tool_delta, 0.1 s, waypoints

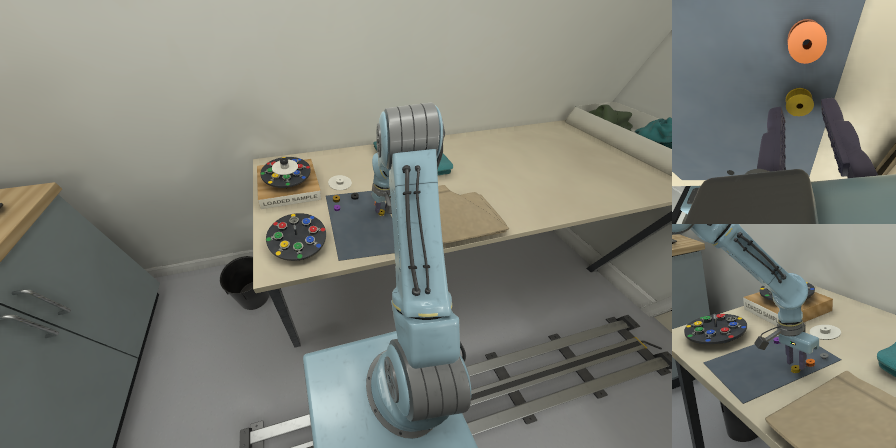R 159 607 623, 0 100 1, 92 -1 39, 31. Camera 639, 0 74 67, 100 0 0

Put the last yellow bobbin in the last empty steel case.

R500501509499501500499
